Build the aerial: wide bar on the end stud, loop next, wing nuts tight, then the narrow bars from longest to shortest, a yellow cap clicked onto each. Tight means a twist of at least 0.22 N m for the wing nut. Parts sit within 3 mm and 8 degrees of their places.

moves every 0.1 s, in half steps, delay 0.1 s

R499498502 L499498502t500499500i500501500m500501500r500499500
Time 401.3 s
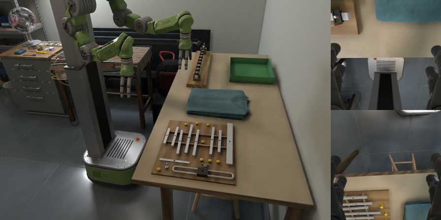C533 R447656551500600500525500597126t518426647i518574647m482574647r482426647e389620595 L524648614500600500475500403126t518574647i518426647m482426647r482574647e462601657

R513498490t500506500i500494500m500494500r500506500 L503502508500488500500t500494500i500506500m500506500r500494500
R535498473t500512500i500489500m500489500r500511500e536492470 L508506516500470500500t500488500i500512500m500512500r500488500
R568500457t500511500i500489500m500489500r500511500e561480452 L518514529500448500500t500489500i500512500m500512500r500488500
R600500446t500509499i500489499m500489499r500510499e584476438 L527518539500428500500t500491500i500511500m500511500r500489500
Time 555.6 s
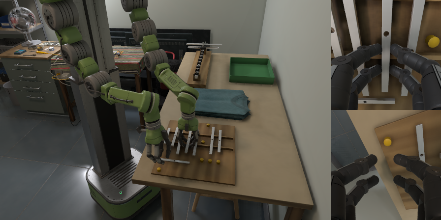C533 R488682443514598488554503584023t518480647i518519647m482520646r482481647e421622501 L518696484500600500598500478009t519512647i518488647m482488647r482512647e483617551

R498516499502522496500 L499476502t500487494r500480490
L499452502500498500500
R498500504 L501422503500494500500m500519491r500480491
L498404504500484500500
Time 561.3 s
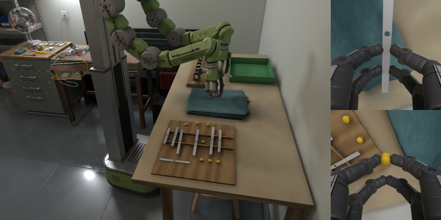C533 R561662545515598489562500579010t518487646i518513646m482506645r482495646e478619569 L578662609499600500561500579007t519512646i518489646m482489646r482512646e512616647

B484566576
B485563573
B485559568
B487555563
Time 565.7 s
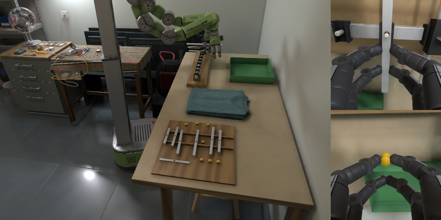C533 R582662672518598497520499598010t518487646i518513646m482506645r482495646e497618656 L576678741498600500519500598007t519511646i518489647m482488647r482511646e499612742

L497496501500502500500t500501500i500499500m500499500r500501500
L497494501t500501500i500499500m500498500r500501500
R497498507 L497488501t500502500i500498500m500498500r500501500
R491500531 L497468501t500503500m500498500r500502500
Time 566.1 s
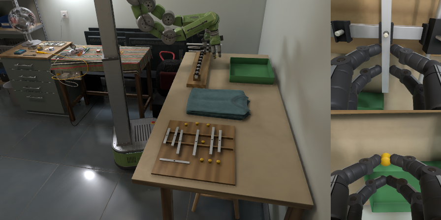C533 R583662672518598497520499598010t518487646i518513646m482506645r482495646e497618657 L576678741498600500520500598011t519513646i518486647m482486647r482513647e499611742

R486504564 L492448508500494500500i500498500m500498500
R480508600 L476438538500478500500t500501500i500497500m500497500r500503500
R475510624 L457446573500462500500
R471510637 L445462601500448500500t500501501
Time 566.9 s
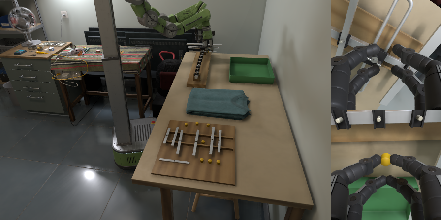C533 R575666716518598496521501598010t518487646i518513646m482506645r482495646e499614675 L561663769500600500470500595018t519517647i518483647m482483647r482517647e488618752

R475508624 L443492602500444500500
R481506598 L455502577501456503500
R487502568 L470508550501472503500
R493500532 L484506522501486503500
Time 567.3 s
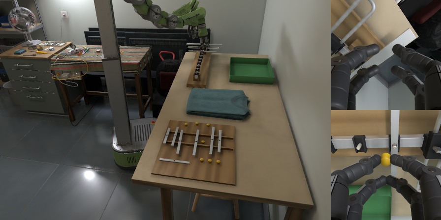C533 R571668738518598495521501598010t518487646i518513646m482506645r482495646e501604690 L552662786501600500440501580018t519517647i518483647m482483647r482517647e482621760

L494500504
hold
R498498495t500511495i500486495
hold
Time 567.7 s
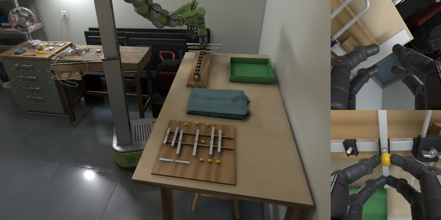C533 R570669743518598496521500598010t518487646i518513646m482506645r482495646e502602692 L550663789500600500436500576018t519517647i518483647m482483647r482517647e481621761

hold
R495504496
R494516493
R492518492
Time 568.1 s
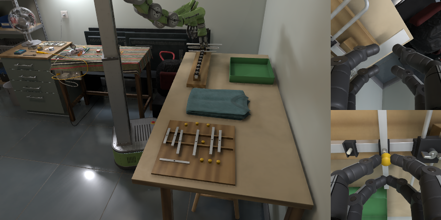C533 R570669743519598496521500598010t518488646i518514646m482506645r482495646e501602692 L550663789500600500436500577018t519517647i518483647m482483647r482517647e481621761

hold
hold
hold
hold
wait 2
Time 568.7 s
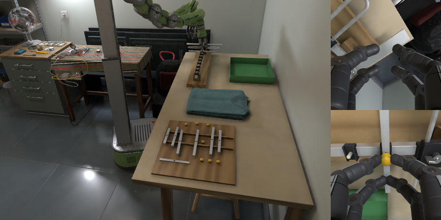C533 R569671742519598496521500598010t518488646i518514646m482506645r482495646e501603692 L550663789500600500436500577018t519517647i518483647m482483647r482517647e481621761

R498498495
hold
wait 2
Ri500484493m500485492r500515492
R498500499
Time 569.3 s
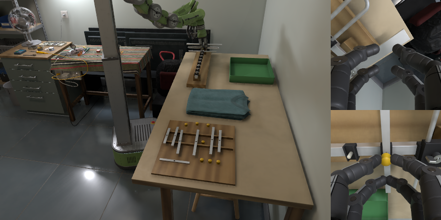C533 R569671742519598496521500598010t518488646i518514646m482506645r482495646e501604692 L550663789500600500436500577018t519517647i518483647m482483647r482517647e481621761

R499506497
R497508497
R497506497
hold
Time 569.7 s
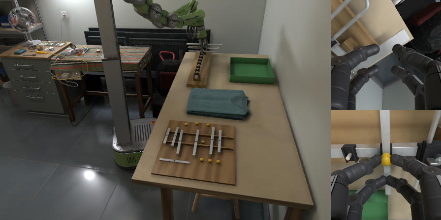C533 R569673742518598496521500598010t518487646i518514646m482506645r482495646e501603692 L550663789500600500436500577018t519517647i518483647m482483647r482517647e481621761

hold
hold
Rt500520490i500472485m500473484r500527483
R497500497t500530481i500458471m500461469r500540468
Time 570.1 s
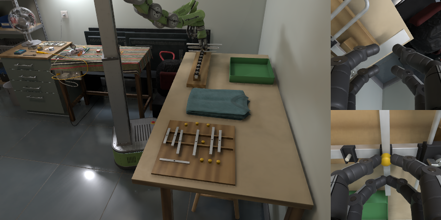C533 R569673742519598496521500598010t518488646i518513646m482506645r482495646e501603692 L550663789500600500436500577018t519517647i518483647m482483647r482517647e481621761

R497504497t500532478i500455467m500458465r500542464
R499508497t500531479r500542464
R508512492501500498500t499525484r500542464
R508516492
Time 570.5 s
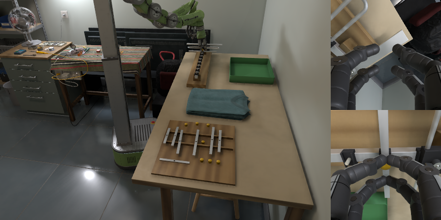C533 R568674743518598496521500598000t520495642i518508644m482505645r482496645e501603692 L549663789500600500436500576018t519517647i518483647m482483647r482517647e481621761

R508516492
hold
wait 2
Rt499522486i500464473m500462470r500538469
R508510490t499508496i500480489m500480487r500520487
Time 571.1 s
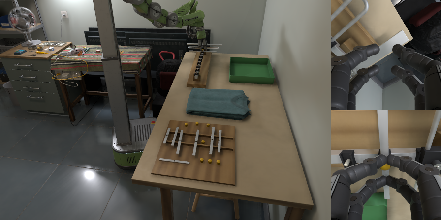C533 R568674743518598497521499598000t520495642i518508644m482505645r482496645e502603692 L550663789500600500436500577018t519517647i518483647m482483647r482517647e482621761

R508508490t499492502i500503500m500505499r500495499
R508506490t499486505i500512503m500514502r500485502
R508500490t499484505i500514503m500514502r500486502
R505490493t498486504i500514503 L499498497
R497474497t499495501i500507501
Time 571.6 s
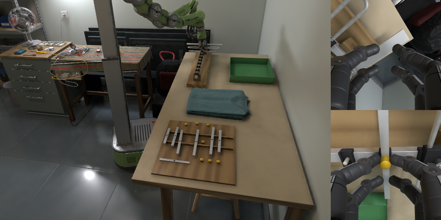C533 R569675742518598496521500598017t519483646i518516646m482515646r482485646e502603692 L550663789499600500436500577018t519517647i518483647m482483647r482517647e482621761

R493458495t500501499i500501500 L494496498501500498500
R495466481t500503499i500498500
R496486468i500497500
R498502473t500501500
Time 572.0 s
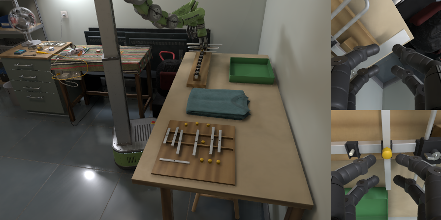C533 R569669741519598497521499598026t518479647i518522647m482519646r482481647e500605690 L550663789500600500436500577018t519517647i518483647m482483647r482517647e481621761

R501506487
R500510496
R499510497
R496508498
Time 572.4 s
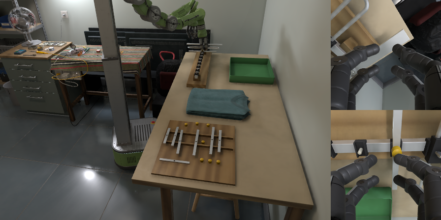C533 R570670738519598496521500598023t518480646i518520647m482520646r482481647e500607688 L550663789500600500436500577018t519517647i518483647m482483647r482517647e481621761

R495510496
R495510496
Ri500502501 L499498497
hold
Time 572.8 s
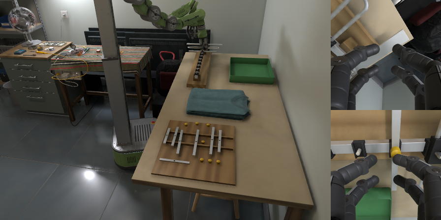C533 R570671738519598497521499598022t518480646i518518646m482520646r482481647e500607688 L550663789500600500436500577018t519517647i518483647m482483647r482517647e481621761

Ri500503502
R496506494
R498490484i500504502
R502474470498496499500i500504502
R512472436498492499500
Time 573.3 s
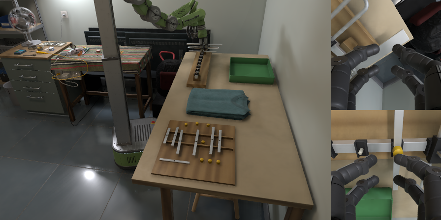C533 R570670737518598497521499598024t518480646i518520647m482520646r482481647e500607688 L550663789500600500436500577018t519517647i518483647m482483647r482517647e481621761

R518480399500488500500i500499500 L499496493500498500500
R523490377500486500500 L505496467500488500500
R525490372500484500500i500498499 L514496436500478500500
R526490370497484501500 L524496402500464500500
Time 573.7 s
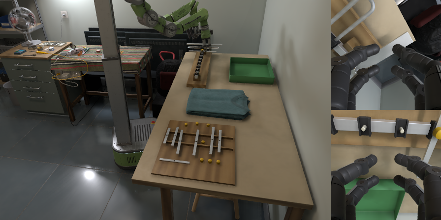C533 R574666717519598499512499599024t518480646i518520647m482520646r482481647e498614677 L551663786500600500431500573018t519517647i518483647m482483647r482517647e481621760

R525490372497484501500 L529498378500454500500
R527490373498484499500 L535498365500448500500
R524490374500484500500 L533498362500446500500
R525490378500486500500 L533496362498446499500
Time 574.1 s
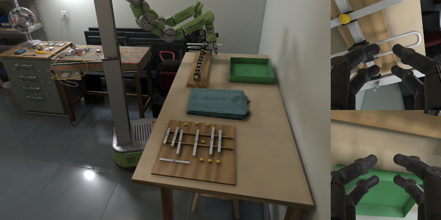C533 R579664694519598501501499600023t518480646i518519646m482520646r482481647e497618664 L557663764500600500414499551018t519517647i518483647m482483647r482517647e484622751

R522490386498486499500 L533496362498446499500
R516492409498490499500 L533496364498448499500
R511494437498492499500 L532496370498450499500
R506496470 L526496396499460497500
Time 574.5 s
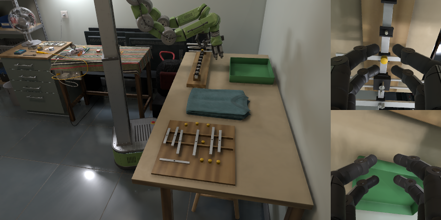C533 R584662670519598503491499600023t518480646i518519646m482520646r482481647e498619655 L565663732499600501401499511018t519517647i518483647m482483647r482517647e490619740

R500498489 L517496427499470497500
R497498501 L506498464498484499500
hold
hold
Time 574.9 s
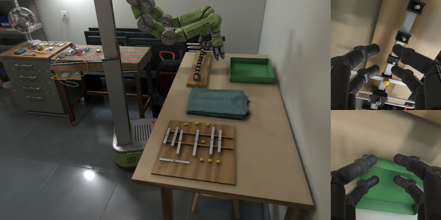C533 R585662667519598503490499599023t518480646i518519646m482520646r482481647e498618653 L569662719499600500400499493018t519517647i518483647m482483647r482517647e494616733

hold
hold
hold
R497498501
R498498504
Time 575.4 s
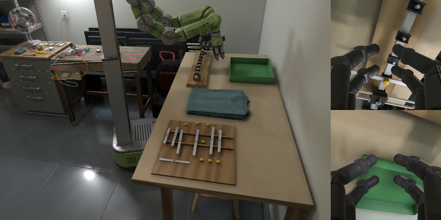C533 R585662667519598502490500599023t518480646i518519646m482520646r482481647e498618653 L569662719499600500400499493018t519517647i518483647m482483647r482517647e494616733

hold
hold
hold
hold
B500497500
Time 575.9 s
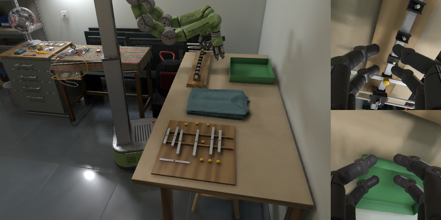C533 R585662667519598502490500599023t518480646i518519646m482520646r482481647e498618654 L569662719499600500400499493018t519517647i518483647m482483647r482517647e494616733

B499493499
B499487497
B498482495
B498476494
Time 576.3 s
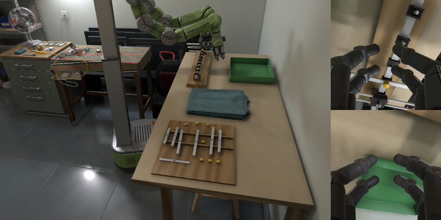C533 R585662664519598502490500600023t518480646i518519646m482520646r482481647e498618651 L569662716500600499400499493018t519517647i518483647m482483647r482517647e495616730

B497471494
B497466493
B496461491
B495457490
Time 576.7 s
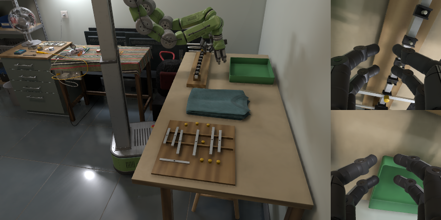C533 R585662648519598502492500600023t518480646i518519646m482520646r482481647e498618638 L570662700499600500400499495018t519517647i518483647m482483647r482517647e496616717

B495452489
B494449489
B494445488
B494442487
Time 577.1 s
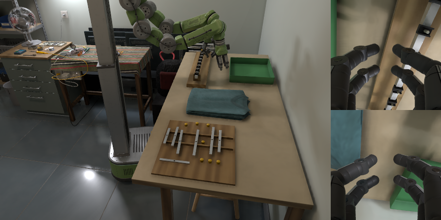C533 R584662623519598501495500600023t518480646i518519646m482520646r482481647e497618616 L570662675499600500400499498018t519517647i518483647m482483647r482517647e497616696

B494438486
B493437486
B492434485
R496498498 B492433485
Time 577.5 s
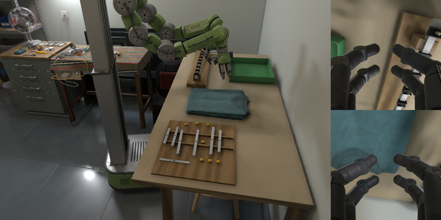C533 R582662595519598501499500600023t518480646i518519646m482520646r482481647e494618588 L570662648499600500400499502018t519517647i518483647m482483647r482517647e497616668

B493431485
B493431485
B492430484
B492430484
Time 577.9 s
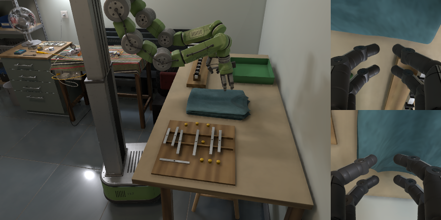C533 R578662559520598500503500600023t518480646i518519646m482520646r482481647e490618557 L568662613500600500400500506018t519517647i518483647m482483647r482517647e497616636

B492431484
B493432485
B493433485
B493435485
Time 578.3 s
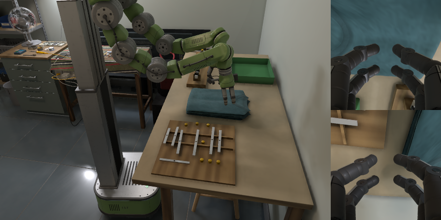C533 R572662523519598499508500600023t518480646i518519646m482520646r482481647e484618525 L565662577499600500401499511018t519517647i518483647m482483647r482517647e495616604

B493437486
B493440487
L497498503 B494443487
B494446487
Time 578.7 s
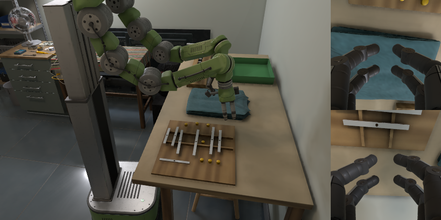C533 R565662487519598498512499599023t518480646i518519646m482520646r482481647e478618497 L560662542499600500401499515018t519517647i518483647m482483647r482517647e492616575

B495450489
B495454490
B496459491
B496463492
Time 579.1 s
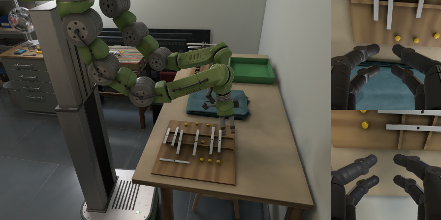C533 R558662463519598498515499599023t518480646i518519646m482520646r482481647e472618474 L556662517499600500402499518018t519517647i518483647m482483647r482517647e488616552

B497468493
B497473494
B498478495
B498484496
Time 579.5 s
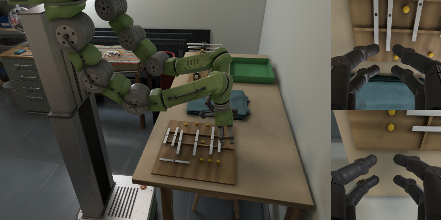C533 R554662447519598497517499599023t518480646i518519646m482520646r482481647e468618459 L553662501499600500402499520018t519517647i518483647m482483647r482517647e485616537

B499489497
hold
hold
hold
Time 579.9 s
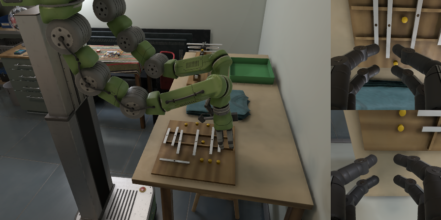C533 R553662442519598497518499598023t518480646i518519646m482520646r482481647e466618454 L552662497500600500402499521018t519517647i518483647m482483647r482517647e484616531

hold
hold
hold
L495526502
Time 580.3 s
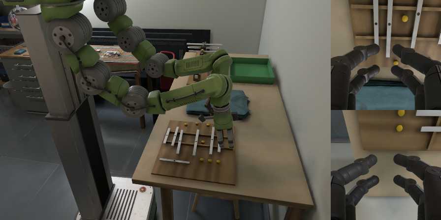C533 R553662443519598497518500598023t518480646i518519646m482520646r482481647e466618454 L552662497499600500402499521018t519517647i518483647m482483647r482517647e484616531

L491558505
L489594511
L488610512
L489612511499500497500
